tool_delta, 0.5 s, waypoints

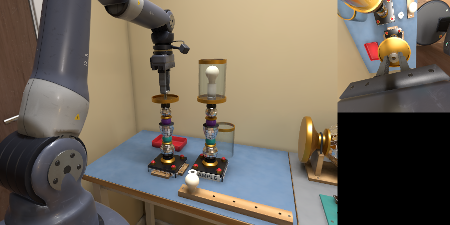R -18 140 746, 1 100 0, -31 0 -95, 28. Base. Camera 458, -1 29 96, 100 4 0

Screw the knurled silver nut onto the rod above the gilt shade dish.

R500500505501500535494 B500500500
